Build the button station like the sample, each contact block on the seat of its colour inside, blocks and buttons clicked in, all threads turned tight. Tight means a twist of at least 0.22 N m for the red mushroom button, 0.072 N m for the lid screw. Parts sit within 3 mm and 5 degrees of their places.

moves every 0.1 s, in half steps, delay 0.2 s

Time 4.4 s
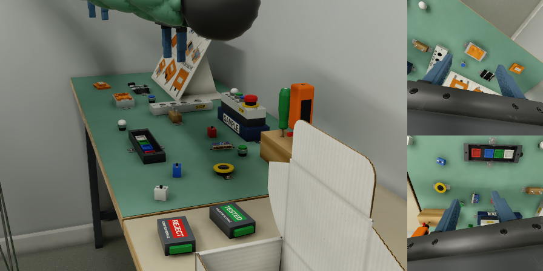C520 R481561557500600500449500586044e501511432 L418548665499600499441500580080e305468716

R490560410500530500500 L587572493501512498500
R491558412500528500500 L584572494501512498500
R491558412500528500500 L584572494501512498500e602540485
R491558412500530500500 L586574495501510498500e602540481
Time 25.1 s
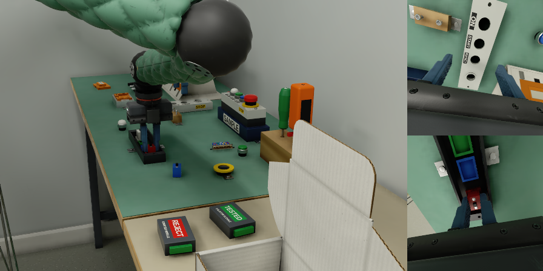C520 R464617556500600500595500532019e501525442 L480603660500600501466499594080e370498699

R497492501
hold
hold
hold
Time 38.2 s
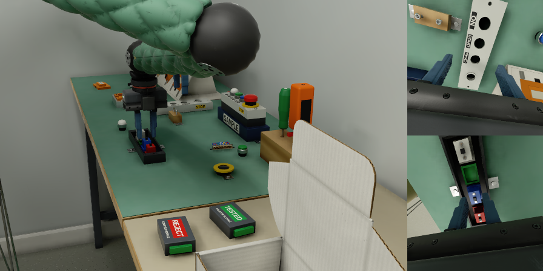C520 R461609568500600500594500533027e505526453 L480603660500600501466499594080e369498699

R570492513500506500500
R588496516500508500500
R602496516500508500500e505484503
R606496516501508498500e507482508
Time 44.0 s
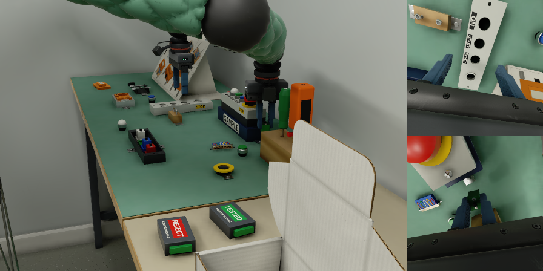C520 R536608576501600500599499510019e508518457 L480603660500600501466499594080e369498699

R389488479499492502500
R389486484500492500500
R387486489502490501500
R386488493500490500500
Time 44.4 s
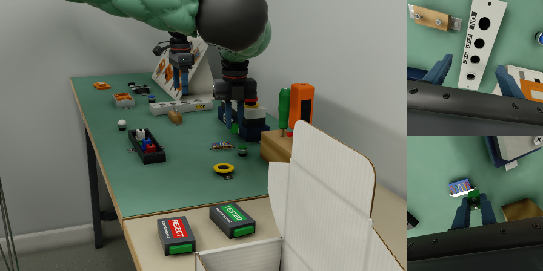C520 R514606572501600500599500516019e507517450 L480603660500600501466499594080e369498699

R387488501499492502500e503510517
R390486509499492502500e506512528
R390486513500492500500e506518532
R389488515500492500500e506522541
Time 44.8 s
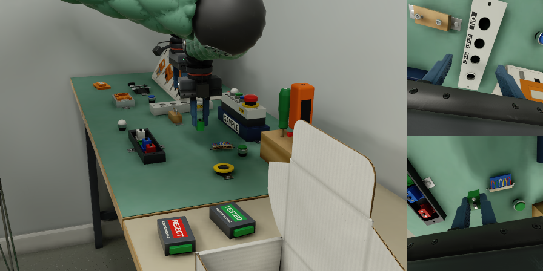C520 R491604572500600500597500523019e506518450 L480603660500600501466499594080e369498699

R390488518499492502500
R393490519499492502500
R402500515500492500500
R422516512500494500500
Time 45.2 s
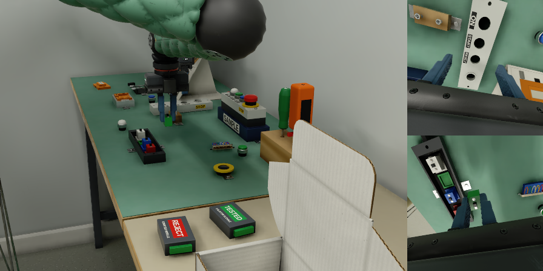C520 R469602575500600500596500528019e507523458 L480603660500600501466499594080e369498699

R447530507500496500500
R473534504500496500500
R488528501
R496514500
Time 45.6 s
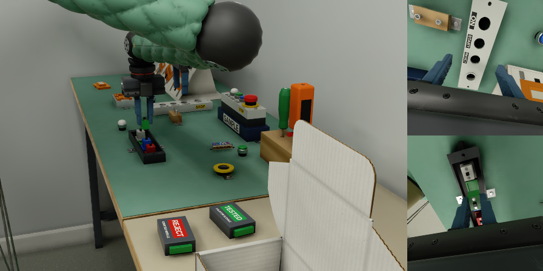C520 R458607577500600500595500532019e507529464 L480603660500600501466499594080e369498699

R497502501
hold
hold
hold
hold
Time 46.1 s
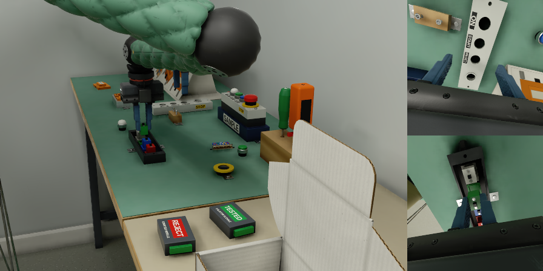C520 R457609577500600500595500532019e506530464 L480603660500600501466499594080e369498699

hold
R497512501
R496524500
R496528498e498510508
R498520499e501504507
R498512499
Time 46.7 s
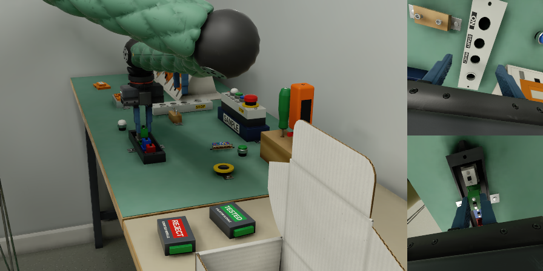C520 R457613577500600500595500532019e506531464 L480603660500600501466499594080e369498699

R498506499
R497502501
R496502503
hold
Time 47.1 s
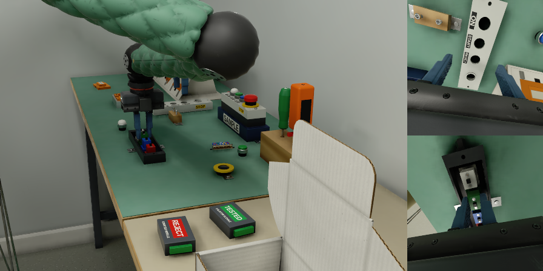C520 R458616577500600500595500532019e506532465 L480603660500600501466499594080e369498699

R496500500
R495502497
hold
R496506498
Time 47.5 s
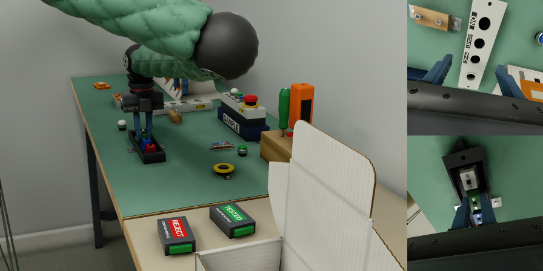C520 R457616577500600500595500532019e506532465 L480603660500600501466499594080e369498699

R497506501
R497510501
R497518501
R498524499
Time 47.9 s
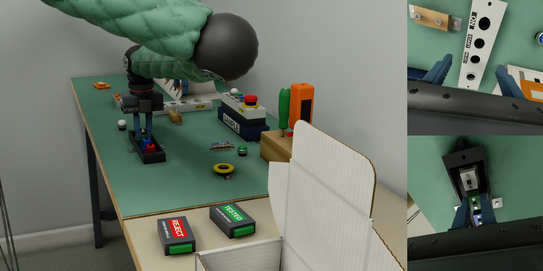C520 R457617577500600500595500532019e506532465 L480603660500600501466499594080e369498699

R498530499
hold
hold
R497516501
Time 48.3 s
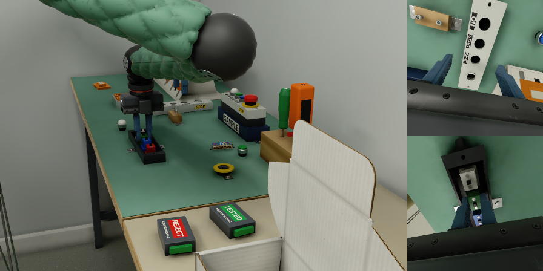C520 R457617577500600500595500532019e505533465 L480603660500600501466499594080e370498699

R497506501
R497498501
R497494501
R497492501
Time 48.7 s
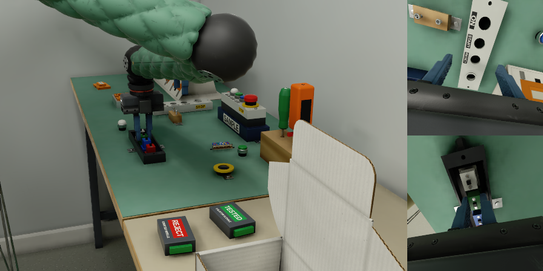C520 R457617577500600500595500532019e505533465 L480604660500600501466499594080e370498699

hold
hold
hold
hold
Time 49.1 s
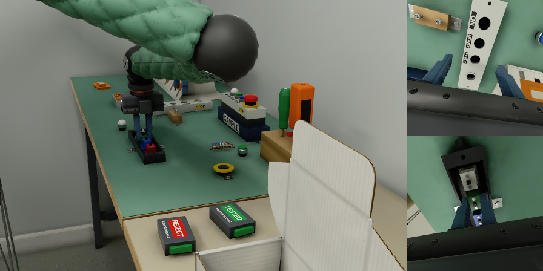C520 R457617577500600500595500532019e505533465 L480603660500600501466499594080e369498699

Le500536496
Le491566495
Le488580494
Le488576492
Le489572490
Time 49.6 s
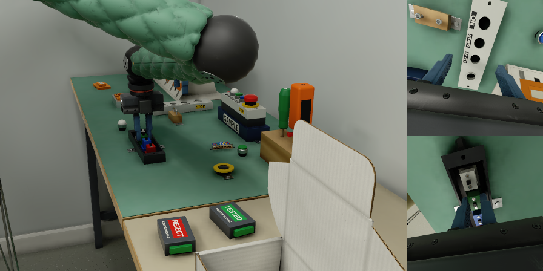C520 R457617577500600500595500532019e505533465 L480603660500600501466499594080e366507700

Le491574486
Le493572483
Le495574479
Le495568479
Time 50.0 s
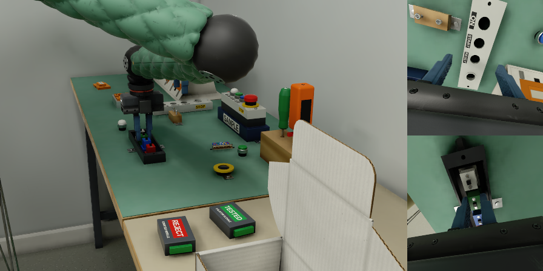C520 R457617577500600500595500532019e505533465 L480603660500600500466499594080e362520699

hold
hold
hold
hold
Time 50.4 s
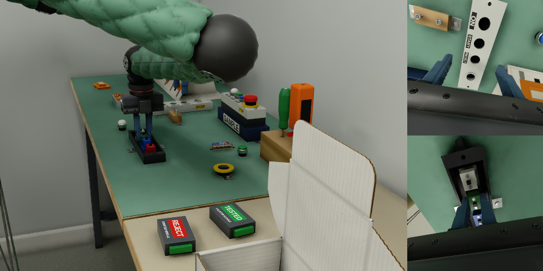C520 R457617577500600500595500532019e505533465 L480603660500600500466499594080e360528697

L499516502
L500536504
L497554505498500499500
L497556505
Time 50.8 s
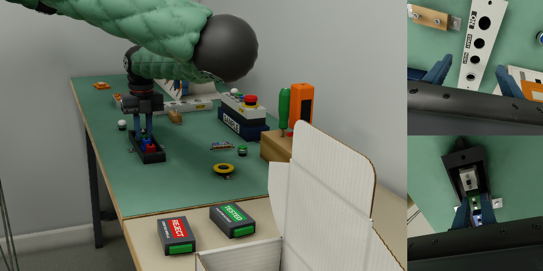C520 R457617577500600500595500532019e505533465 L480607661500600501466499594080e360530696

L496554503
L498538499501500498500
L497520501
hold
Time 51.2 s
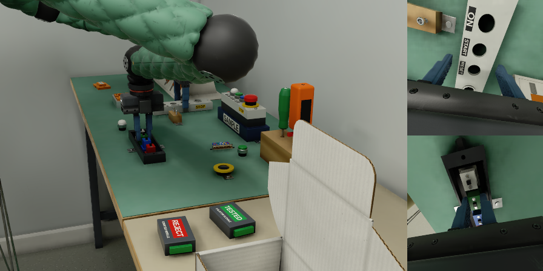C520 R457617577500600500595500532019e505533465 L480618661500600500466500594080e360536694

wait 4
L498496499
hold
L498498499
L498498499
hold
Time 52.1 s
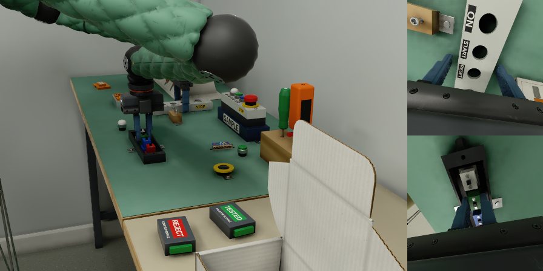C520 R457617577500600500595500532019e505533465 L480619661500600500466500594080e360536694

R497496501
hold
hold
hold
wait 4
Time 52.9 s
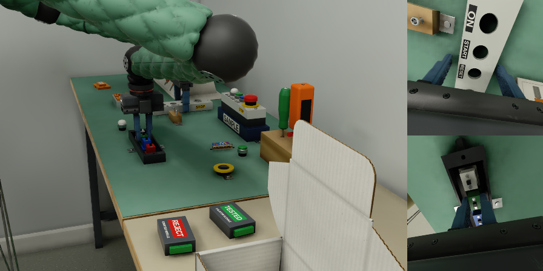C520 R457617577500600500595500532019e505533465 L481619661500600500466500594080e360536693

R497498501500500500510
R497498501500500500508
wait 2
L497496501500500500460
R496482498 L496496498500500500460
R496458498 L496496498500500500460
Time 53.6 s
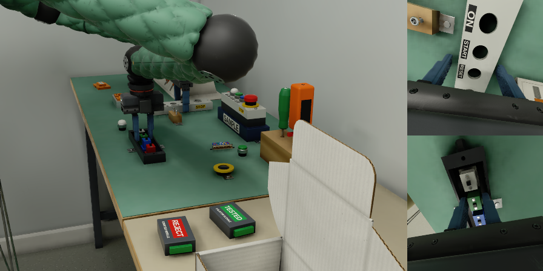C520 R457617577500600500595500532027e505533465 L481619661500600500466500594080e360536693

R502446501 L496496498500500500460
R506448501500500500503 L497496501500500500490
R523462507 L497496501500500500490
R546478515 L497496501500500500490
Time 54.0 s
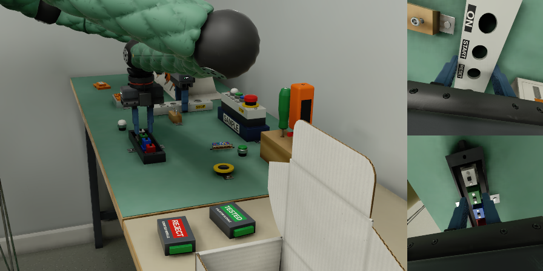C520 R458609577500600500595500532027e507529464 L480619661500600500466500594058e360536693

R570488522
R588490525e508478506
R600490529e510478512 L498484499
R605488532e509482518 L498462499
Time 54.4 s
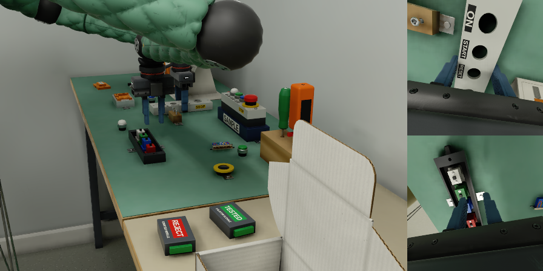C520 R469605581500600500595500532030e508525463 L480619661500600500466500594058e360536693

R605488532e507490522 L496438494
R605486532e507490526 L492424485
R595492529e507494530 L488434467500510500500
R587494527 L485450450500524500500
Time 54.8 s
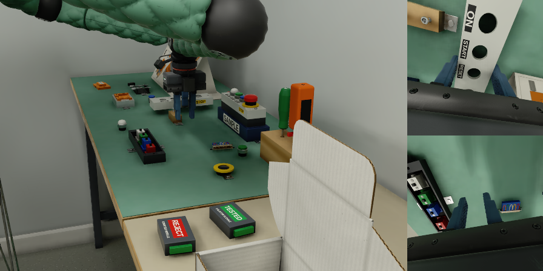C520 R492604587499600500595501532030e509521465 L480611660500600500466500594058e360532696

R564502519 L483472437500534500500
R543510513 L482486430500538500500
R519510507 L483496428500538500500
L480498429500538500500
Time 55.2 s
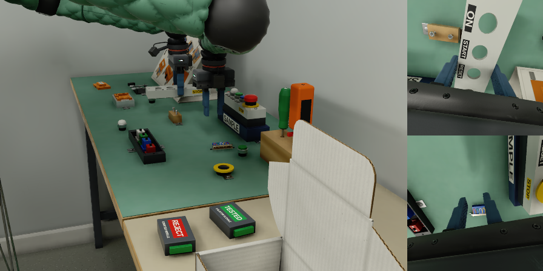C520 R509604592499600500595501532030e510521468 L478602649501600500483500599058e361529696

L479498431500538500500e524500488
L480496429500538500500
L481496427500538500500
L483498428500538500500
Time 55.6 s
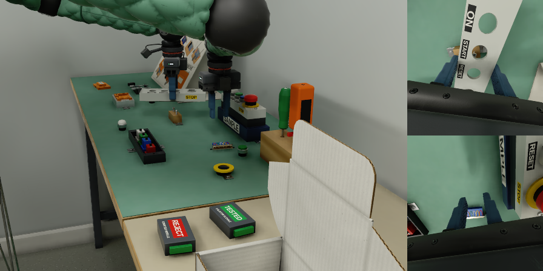C520 R510605592500600500595500532030e510521469 L474603635501600501511499599058e364529695

L483498428499538502500
L484498426499538502500
L486496427498538499500
L487498428498538499500e537498476
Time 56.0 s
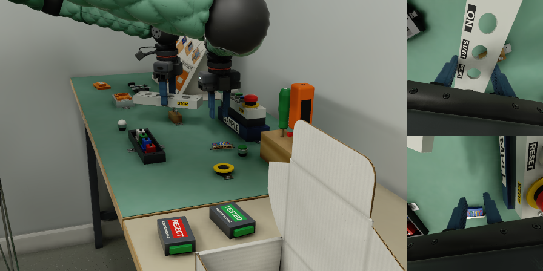C520 R510605592500600500595500532030e510521469 L471603618500600500541500591058e369530691

L488498427500538500500
L493496427500538500500
R498498499 L497496427500538500500
L503496429500538500500
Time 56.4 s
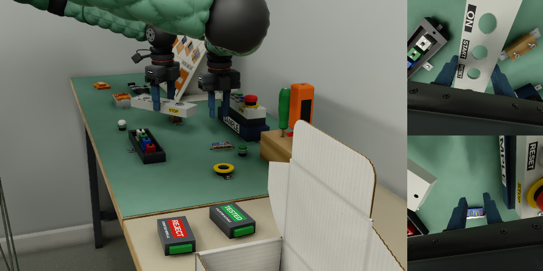C520 R510605592500600500595500532030e510521469 L469603605500600500561500579058e376529687

L510498429500538500500
L518498430500538500500
L526498432500538500500
L529498439501538498500e557494451
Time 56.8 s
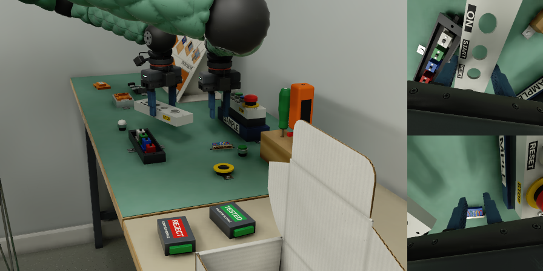C520 R510605592500600500595500532030e510521469 L471603590500600500581500559058e386529679

L526504446499534497500e548498455
L517510462498524499500e533504465
L508510480500514500500
L502502492500506500500
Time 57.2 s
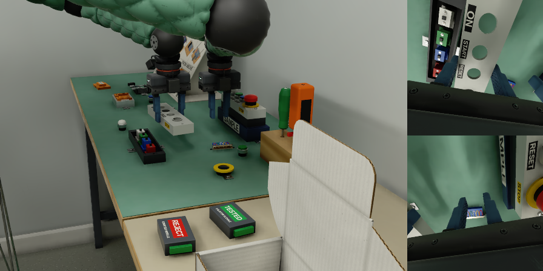C520 R510605592500600500595500532030e510521469 L477604578501600500593499537058e395528671

hold
hold
hold
hold
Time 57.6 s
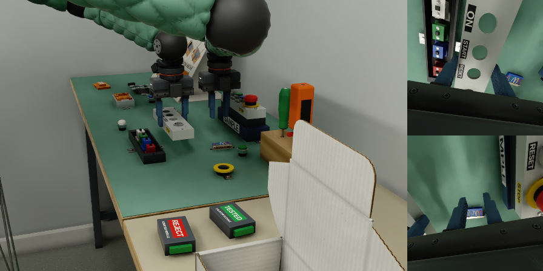C520 R510605592500600500595500532030e510521469 L478606576500600500594500533058e396528670

hold
L476498494
L455502488500502500500
L434504480
L427504476
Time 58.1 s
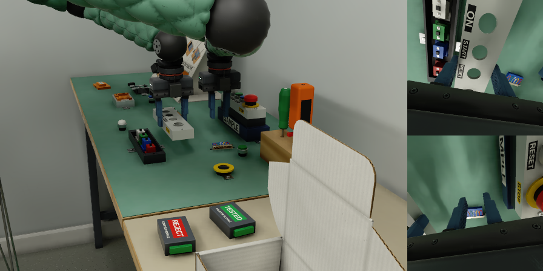C520 R511605592500600500595500532030e510521469 L475606575500600500594500533058e395529671

L433508477
L450512483
L471520492
L487526495
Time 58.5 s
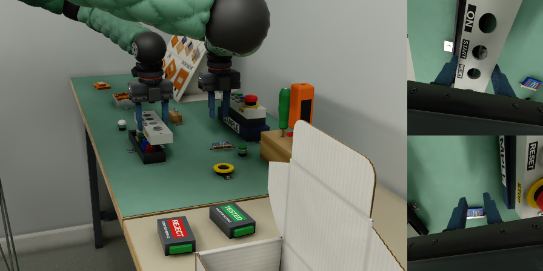C520 R510605592500600500595500532030e510521469 L462608571501600500595499532058e391532673

L498520499
L501510498
L497502501
L496500503
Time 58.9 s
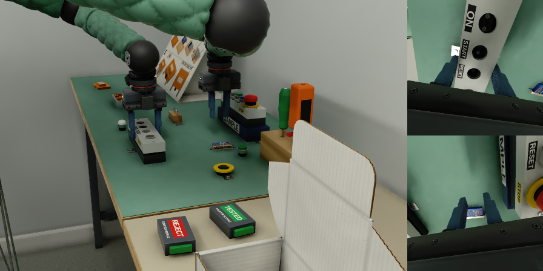C520 R510605592500600500595500532030e510521469 L460613570500600500595500532058e390535672

L495500502
hold
L494500499
L496500498
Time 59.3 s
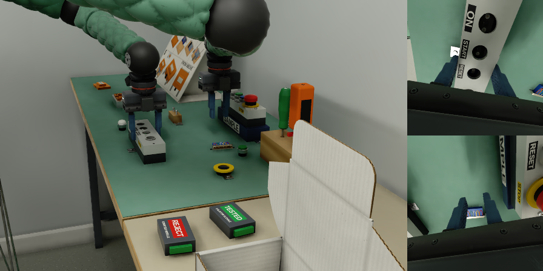C520 R510605592500600500595500532030e510521469 L460613570500600500595500532058e390535672

L498500499
L497500501
hold
hold
